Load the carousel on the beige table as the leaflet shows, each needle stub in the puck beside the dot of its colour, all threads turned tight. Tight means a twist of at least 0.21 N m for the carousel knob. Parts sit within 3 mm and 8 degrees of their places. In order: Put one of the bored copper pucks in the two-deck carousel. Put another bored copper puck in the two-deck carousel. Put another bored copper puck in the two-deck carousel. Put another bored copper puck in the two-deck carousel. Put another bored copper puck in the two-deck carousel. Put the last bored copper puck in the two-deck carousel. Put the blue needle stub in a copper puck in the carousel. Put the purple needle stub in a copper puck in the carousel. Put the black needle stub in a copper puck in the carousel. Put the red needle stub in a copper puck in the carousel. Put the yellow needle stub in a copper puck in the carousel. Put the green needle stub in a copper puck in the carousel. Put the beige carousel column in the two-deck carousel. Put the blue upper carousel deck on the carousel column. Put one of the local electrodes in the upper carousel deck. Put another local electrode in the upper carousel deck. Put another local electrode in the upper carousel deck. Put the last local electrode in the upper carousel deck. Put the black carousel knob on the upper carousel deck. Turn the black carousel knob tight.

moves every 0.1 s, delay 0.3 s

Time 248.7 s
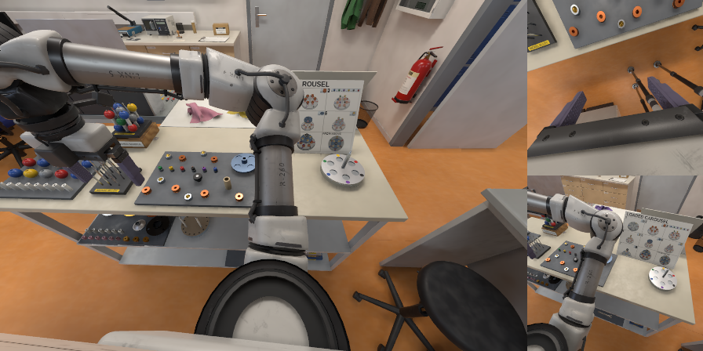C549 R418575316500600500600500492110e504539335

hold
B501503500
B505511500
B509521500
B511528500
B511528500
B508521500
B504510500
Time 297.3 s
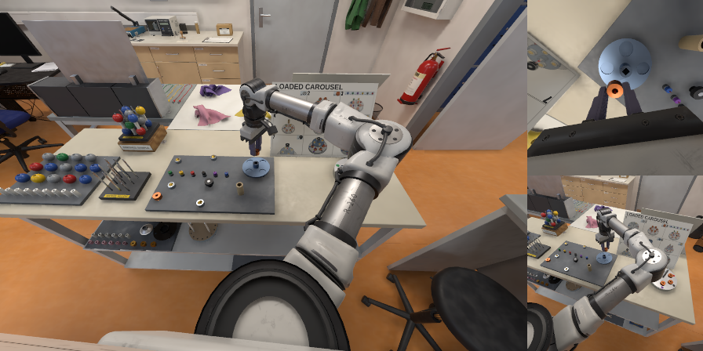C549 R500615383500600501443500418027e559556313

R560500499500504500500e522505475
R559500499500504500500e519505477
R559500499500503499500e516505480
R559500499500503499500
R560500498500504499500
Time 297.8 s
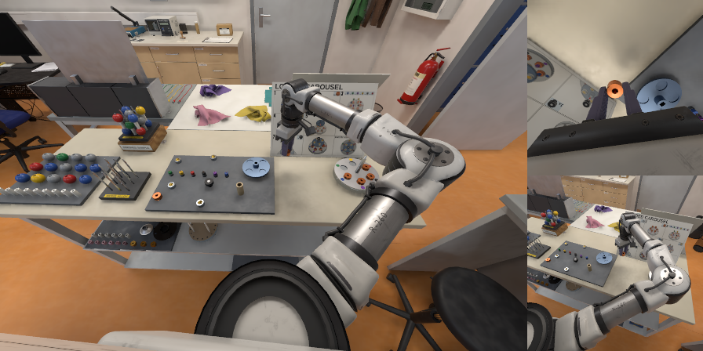C549 R531615382499600501438500422027e571558300

R560500498500504500500
R559500499500504500500
R559502499500504500500
R558504499500504499500
R558507498500503499500
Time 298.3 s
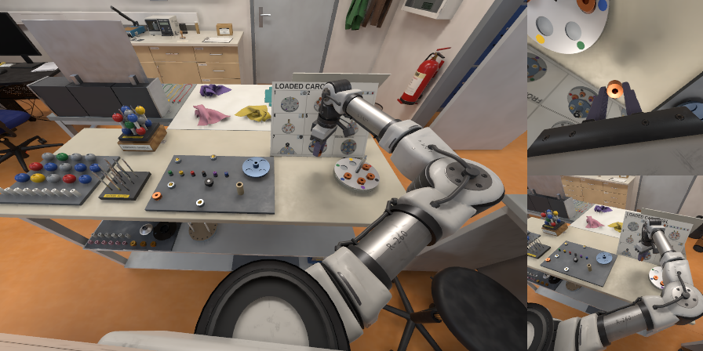C549 R563618378499600501434500425027e580563289

R552512499500503499500
R542518499500504500500
R526520500500503500500
R512517500500502499500
R503511500500501499500
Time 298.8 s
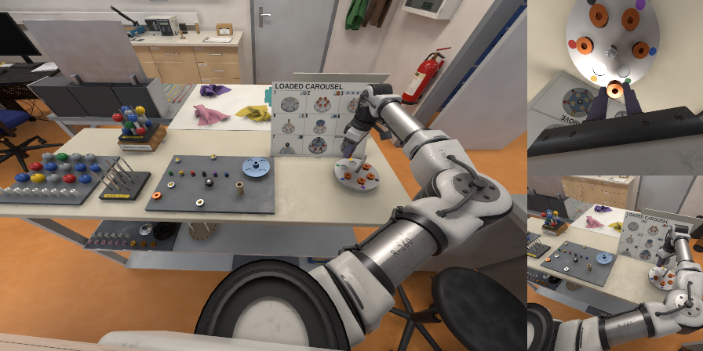C549 R589622378500600501429500429027e582567288

hold
hold
hold
R500502500
R500505500
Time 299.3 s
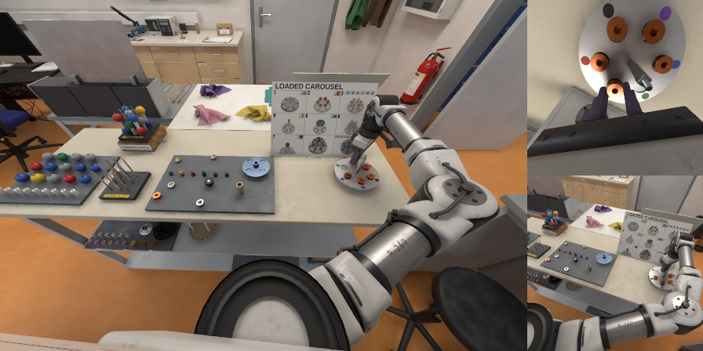C549 R594628378500600500428500431027e582570288

R500506500
R499505501
R499504500
R500503500
hold
hold
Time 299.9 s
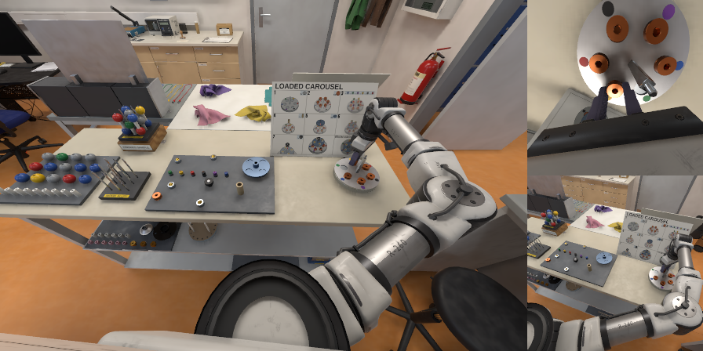C549 R593631378500600500428500431027e582571288

hold
R500500500500501500513
hold
hold
hold
hold
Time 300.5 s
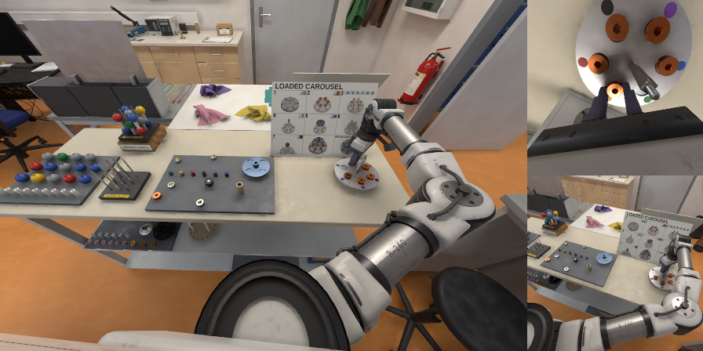C549 R594631378500600501427500432027e582571288

hold
R499497500
R499491500
R492486498
R481484496501499500500
R466485493
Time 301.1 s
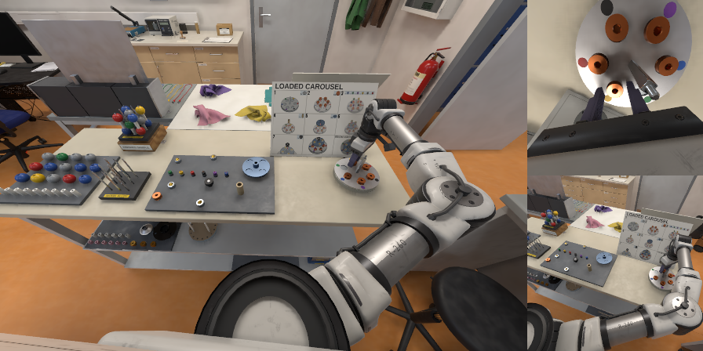C549 R593630378500600500427500432040e582571288

R454488491500499500500
R446491489
R442494488500499501500
R442496488500498501500
R442497488
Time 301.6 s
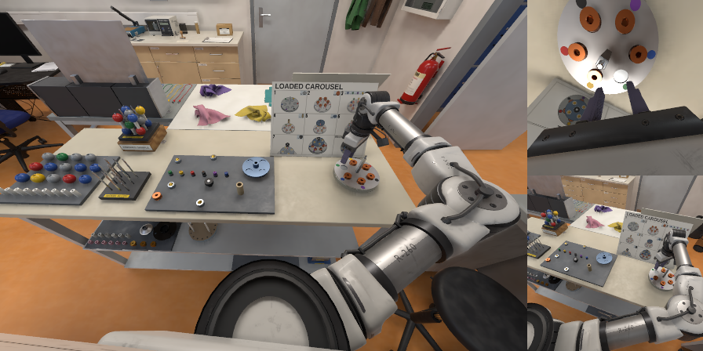C549 R578623375500600501428501431040e583565283

R442497488
R442497487500499500500
R442497487
R441497488499498501500
R441497488
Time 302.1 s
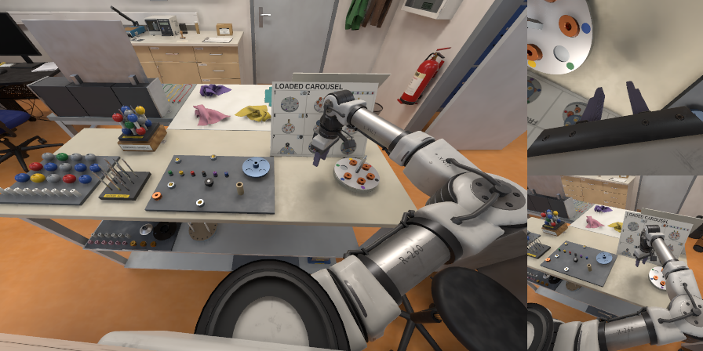C549 R546621367500600501429501429040e582562284

R442497488500499501500
R442496488500499500500
R442496488500499500500
R442497488500499500500
R442498488500499501500
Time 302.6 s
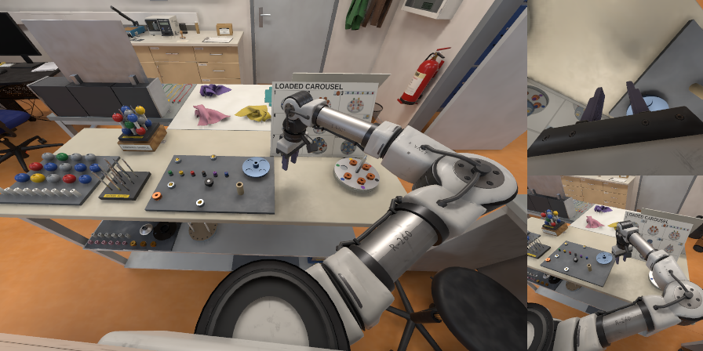C549 R519620361500600501431500428040e576558293

R442497488500498501500
R442497487
R442497487
R442497488500499500500
R442497488
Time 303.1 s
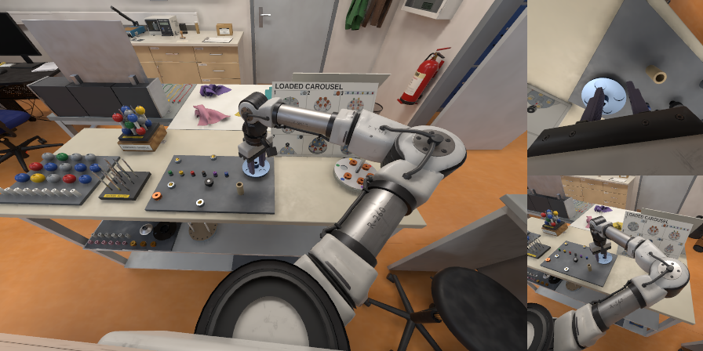C549 R486618354500600501433500426040e563554307

R442498487500498500500
R442498487
R442497487
R442497488500499501500
R442497487
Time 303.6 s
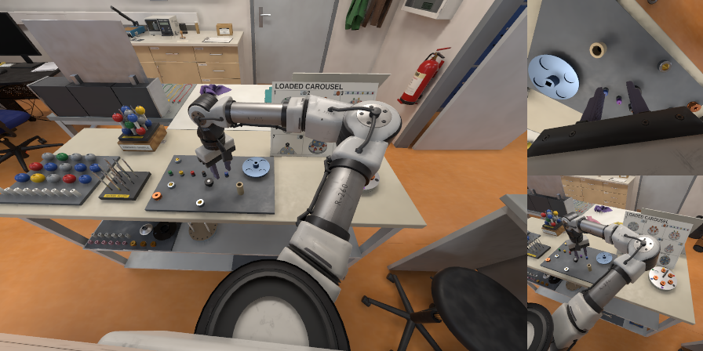C549 R459617348501600501434501425040e542551321

R442498487500498500500e449504516
R442500487e447505513
R443505488
R445511488500499501500
R454518490
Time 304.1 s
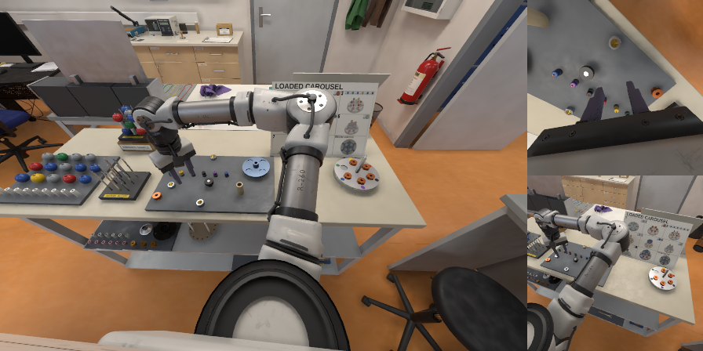C549 R430616341501600500436501423040e516552330

R467525493500499501500
R481526496500499500500
R492521498
R498512499
hold
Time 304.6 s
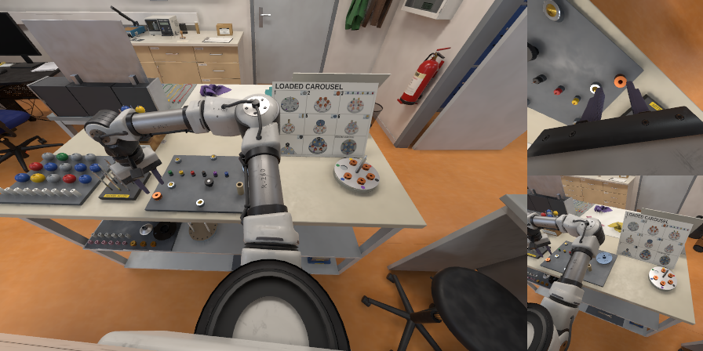C549 R407624337500600500437500423040e496558332

R501501500
hold
hold
R500506501
R500512501
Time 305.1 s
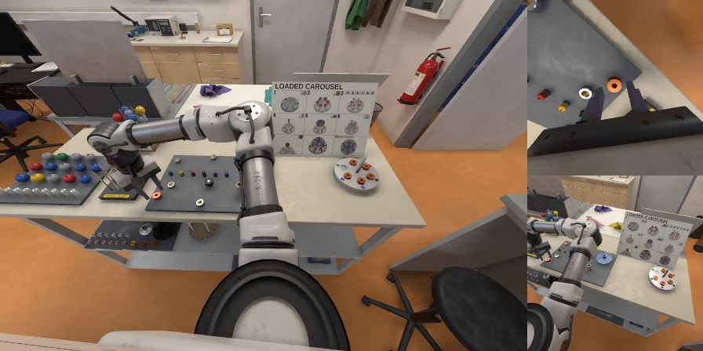C549 R406629336500600500437500422040e495559333

R500514500
R500510500
R500505500
R500502500
hold
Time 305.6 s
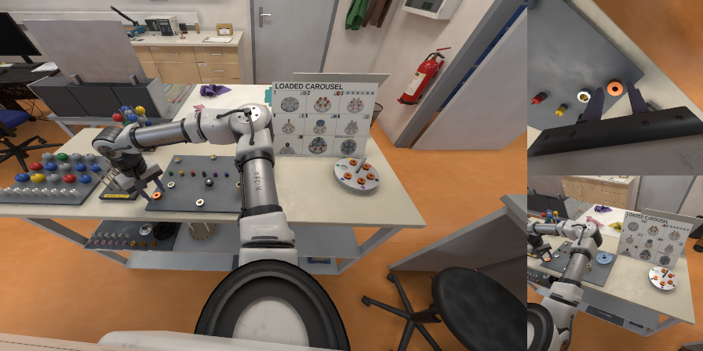C549 R406633336500600500437500422040e495561333

hold
R500500500500499500460
hold
hold
hold
hold
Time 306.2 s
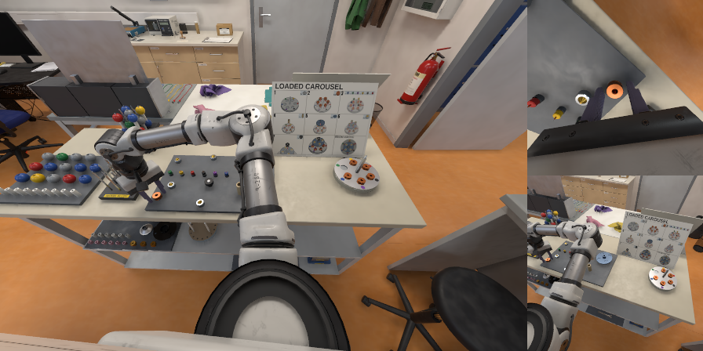C549 R406634336500600500438500422040e495562333

hold
R500499500
R501494500
R503487501
R512480504
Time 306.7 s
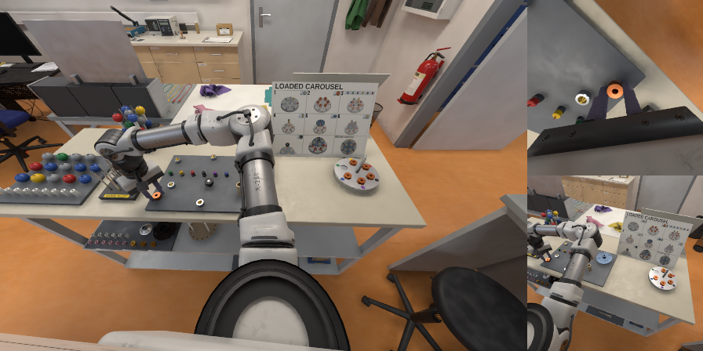C549 R406634336500600500438500422027e495562333

R524476507500499500500
R538479511
R549485514500498500500
R555491516
R556495516499499500500
